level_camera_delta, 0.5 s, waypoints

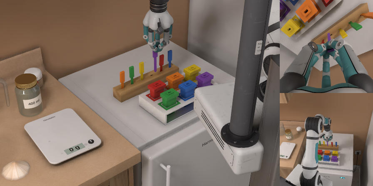R 54 832 1475, 0 100 0, -61 0 79, 3, tips 0 -8 145, 11 -6 145, 5 11 146, -6 7 145, -5 -2 143. Base. Camera 1001, -1 57 82, 100 1 0

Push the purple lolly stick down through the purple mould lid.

R618430448500500500497t500513492i483509488m492480487r512486487l514504490 B500500500
